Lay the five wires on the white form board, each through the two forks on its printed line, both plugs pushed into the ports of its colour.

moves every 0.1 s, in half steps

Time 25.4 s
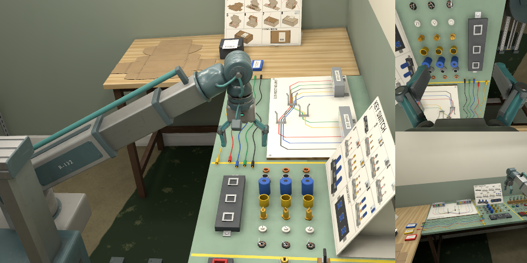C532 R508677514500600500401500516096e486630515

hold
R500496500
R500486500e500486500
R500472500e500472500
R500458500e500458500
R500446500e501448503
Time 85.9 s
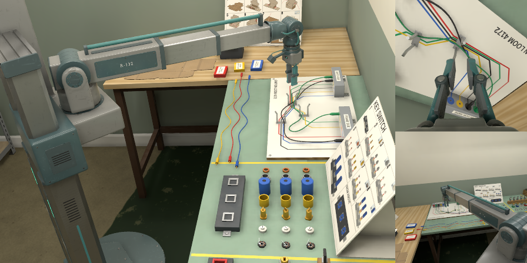C532 R569719684500600500459500591019e546661677

R492502516500494500500
R482506536500486500500
R466510565501476498500
R454514588501468498500
R445516604503462499500
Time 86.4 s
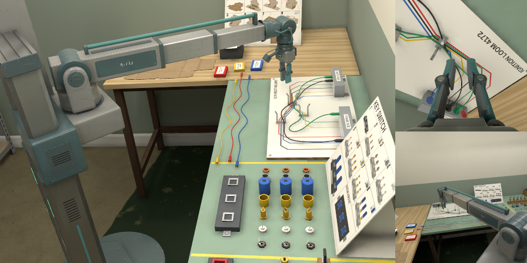C532 R563721696500600500446500584019e541662685

R444516608503460499500
R443516610503458497500
R441516609503458497500
R440518611503458499500
R442518612503458499500
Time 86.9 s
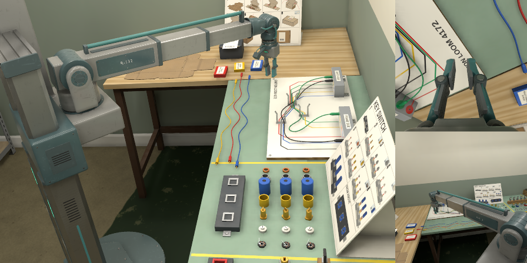C532 R551724721502600502422500563019e529665706

R442518612503458499500
R443516610504458499500
R443516610504458499500
R443516610504458499500
R443516610504460499500
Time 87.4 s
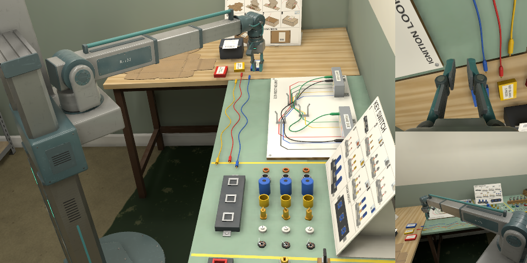C532 R540728743501600505407500537019e519669726

R445516602504462499500
R455514584503470499500
R467510561503478499500
R482504534502486501500
R493502515
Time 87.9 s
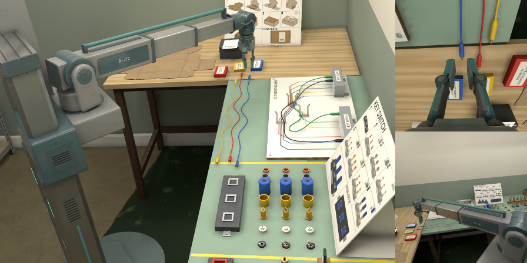C532 R531730761501600507401500516019e512671741

hold
R500500500500500500500
R500500500
R500502500
R500520500
R501540498500502500500
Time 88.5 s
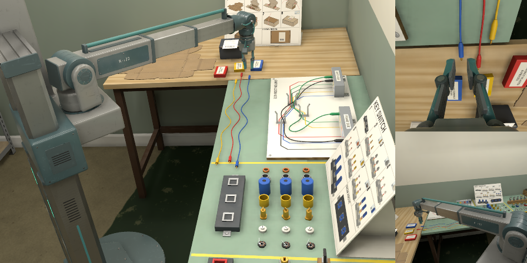C532 R531732761501600507401500516019e512672741

R501556498
R501562498501502498500
R499558497
R499550497
R500530500
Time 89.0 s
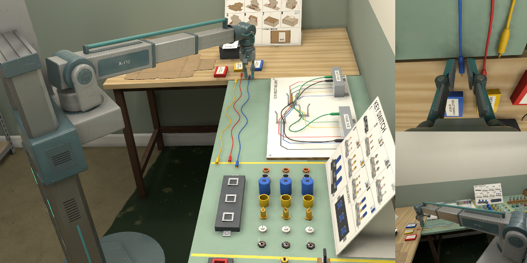C532 R531744761501600507401500517019e512683741

hold
hold
R500500500500500500481
hold
hold
hold
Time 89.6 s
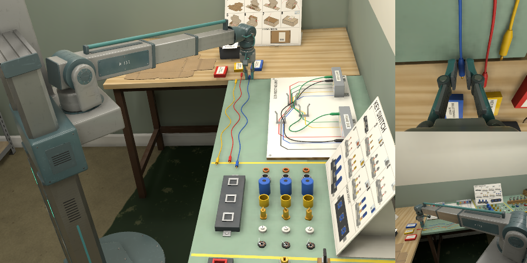C532 R531745761502600507401500517011e512684741

hold
hold
hold
hold
R503478497
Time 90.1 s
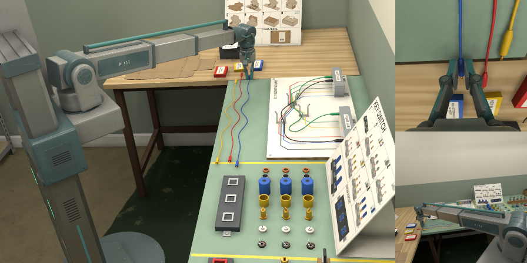C532 R531745761501600507401500517009e512684741

R509454492500502500500
R524434478500510500500
R539430464500520500500
R556448451500532500500
R565472443500538500500
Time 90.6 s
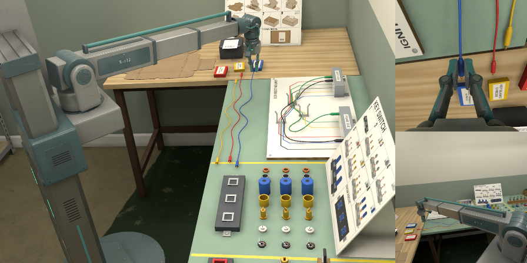C532 R539733754502600507405500530009e517674736

R568490440500542500500
R570494441500542500500
R570496441500544500500
R570496441498544499500
R569496438498544499500
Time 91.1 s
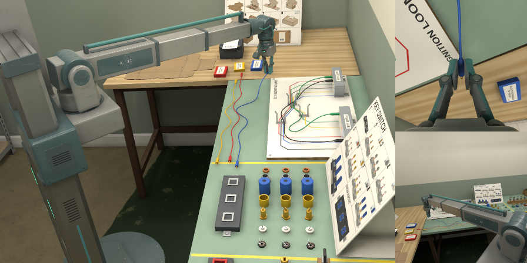C532 R554732740504600506419500559009e529672725

R568496440500542500500
R568498440500542500500
R568500440500542500500
R568500440500544500500
R568500440500544500500
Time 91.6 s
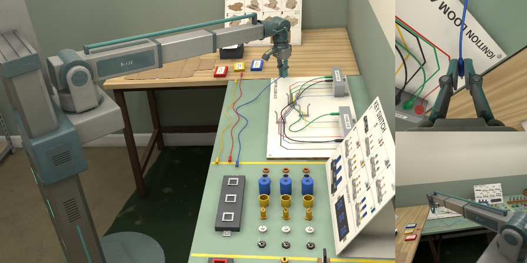C532 R569731727506600504443500582010e542672714

R568502440500544500500
R568504440500542500500
R568506440498542499500
R568506440498542499500
R568506440500544500500
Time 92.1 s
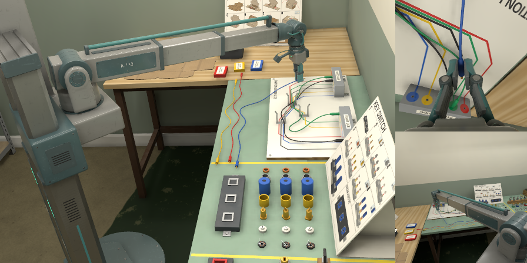C532 R584732713507600502473500596010e556673703

R568506440501544498500
R570506441501544498500
R567506442500542500500
R565506443500538500500
R559506448500534500500
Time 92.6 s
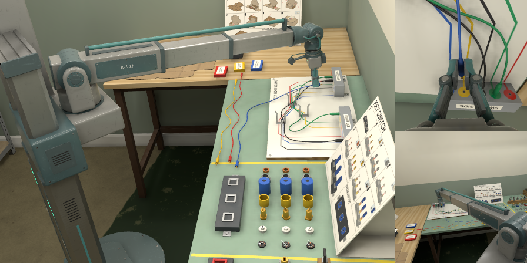C532 R598733700507600500505500600010e569674693

R552506456500526500500
R543506466500520500500
R528504480
hold
R503500497
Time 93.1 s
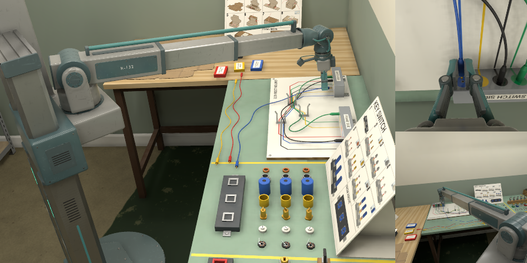C532 R605734694507600499516500599010e578675687

hold
hold
R506502500
R512504502
R519504500
R521502499
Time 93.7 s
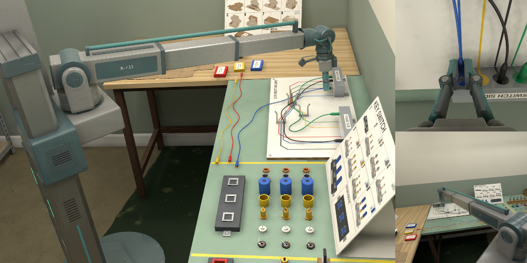C532 R607735694507600499516500599010e579676687

R526500498
R528500497
R531500495
R531502495
R531502495
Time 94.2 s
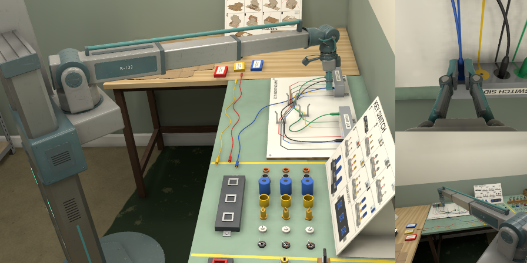C532 R610735694505600499516500599009e584676687

hold
hold
R513502498
R504502499
R500502500
R496502501
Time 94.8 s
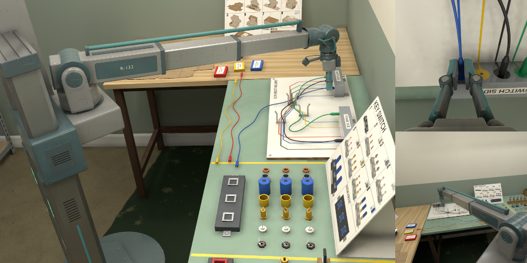C532 R610735694506600499516500599009e583675687

hold
hold
R496500499500502500510
hold
hold
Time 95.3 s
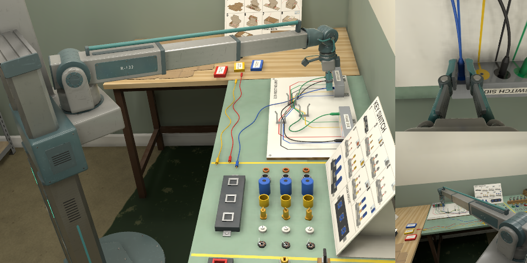C532 R610735694507600499516500599015e582676687

R498500499
hold
hold
R497476497
R490456491500504500500
R465446465500514500500
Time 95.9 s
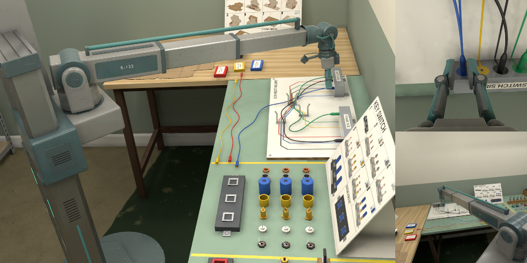C532 R608730693507600499518500598020e581672686

R436456437500526500500
R417468414500534500500
R409476405500538500500
R408482402499540502500
R407486404499540502500
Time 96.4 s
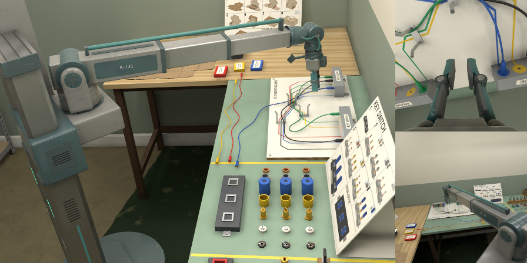C532 R590724674507600497543500590020e564666671

R405488404500540500500
R405490404500540500500
R405494404500540500500
R406498402499540502500
R406502402499538502500
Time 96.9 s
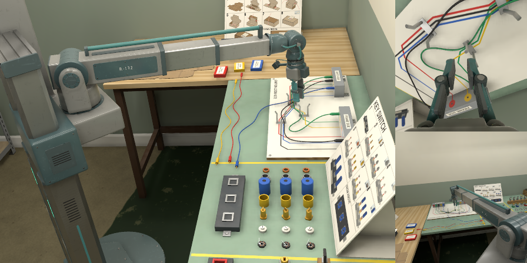C532 R568722653505600496569499573020e543664653

R406502402499538502500
R405506404498540499500
R405508404498540499500
R405512404500540500500
R407512404500540500500
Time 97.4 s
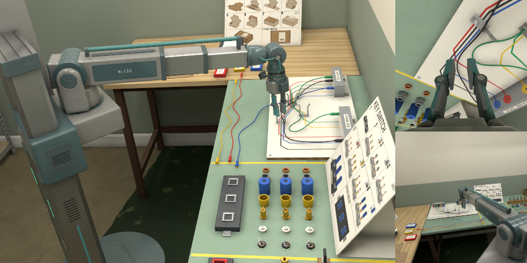C532 R547724632504600494587499549020e522665635

R407514404499540502500
R407514404499540502500
R406516402499540502500
R405516404500540500500
R407516404500538500500
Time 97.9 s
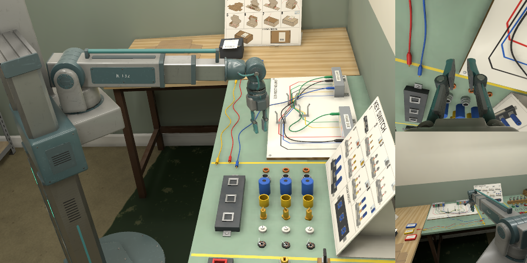C532 R526727611502600494598500520020e502667617

R407514404500538500500
R407514404499538502500
R412514410497538501500
R426512425497532501500
R445508444498524499500
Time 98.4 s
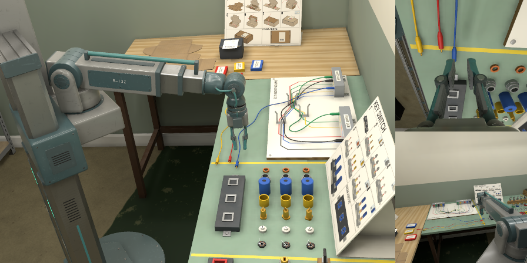C532 R507730592500600493600500492020e484670601

R469504467
hold
hold
hold
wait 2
R499520504500504500500
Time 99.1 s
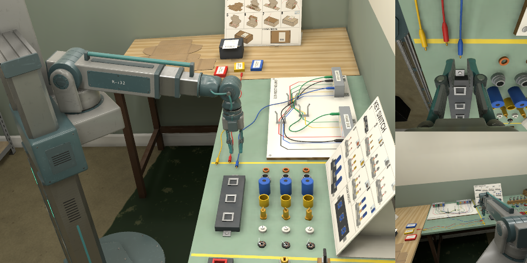C532 R504731589500600493599500489020e480670598

R499540508499506502500
R499558508501508503500
R501562509
R499558504500504500500
R499548502
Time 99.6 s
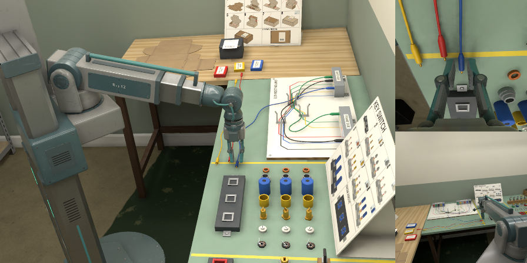C532 R504743591498600493599501484020e481679599

R500530500
hold
hold
R500502500500500500481
hold
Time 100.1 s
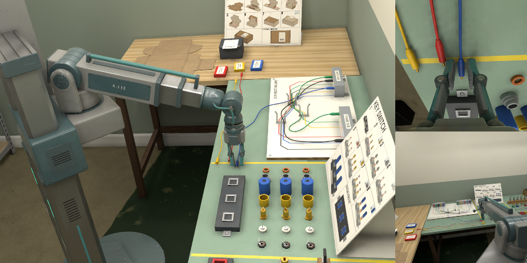C532 R504745591499600493599500484019e481682599

hold
hold
hold
hold
hold
hold
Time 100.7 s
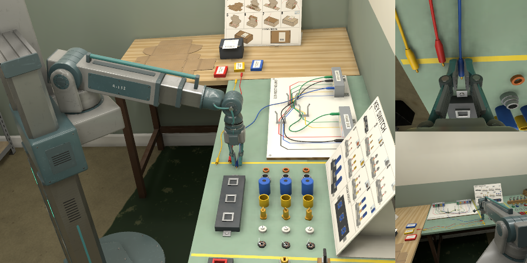C532 R504745591499600493599500484009e481682599

R498476508
R495448515
R491416533500498500500
R488398549498496499500
R484390566497496497500
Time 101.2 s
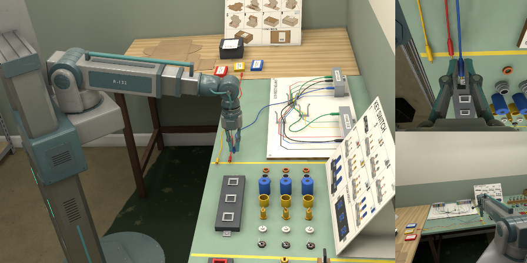C532 R503733596499600493599500485009e479672603

R483390577495496496500
R481392582495494496500
R481394584495494496500
R481394584497494497500
R481392584497494497500
